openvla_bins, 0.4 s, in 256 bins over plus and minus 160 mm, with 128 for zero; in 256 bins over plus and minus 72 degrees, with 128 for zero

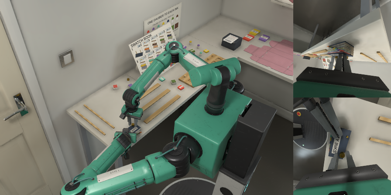R -79 151 1610, 1 74 67, -94 -22 25, 25. L -102 198 1558, 8 -9 99, -100 -6 7, 4. Base. Camera 2055, 0 -74 -68

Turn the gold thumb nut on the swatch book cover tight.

128 128 129 128 128 128 26 128 128 128 128 128 128 16 128 128 128
